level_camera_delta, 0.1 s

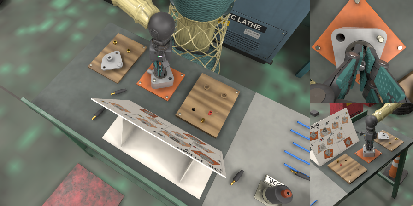R 22 746 532, 0 100 -1, -100 0 8, 7. Camera 824, 0 89 45, 100 0 0

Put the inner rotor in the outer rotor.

R500502500500500500521
